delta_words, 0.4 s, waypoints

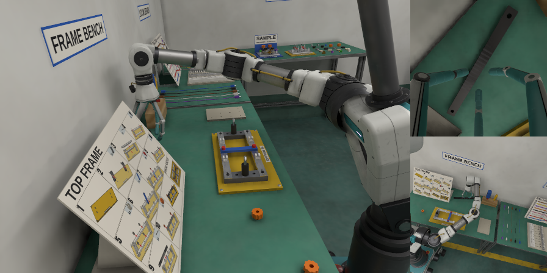R -226 462 925, 0 100 0, 94 0 33, 46, tips 0 -29 200, 25 15 199, -25 15 200. Base. Camera 510, -3 46 89, 100 7 0

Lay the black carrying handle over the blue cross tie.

R left 1 down 45 near 3 tipaway 0 close 1t500501500i500500500m500500500 B500500500
